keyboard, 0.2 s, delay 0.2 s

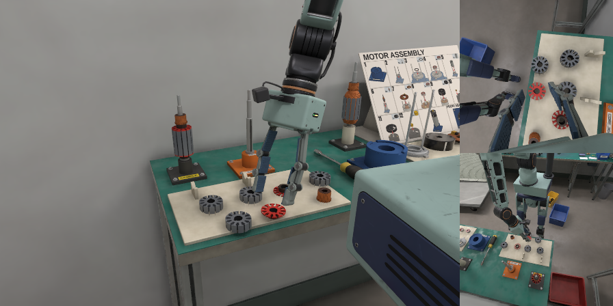R 75 301 542, -25 94 -23, -68 0 73, 62. Base. Camera 362, -1 38 92, 100 4 0

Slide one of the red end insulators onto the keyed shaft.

> f8 s1
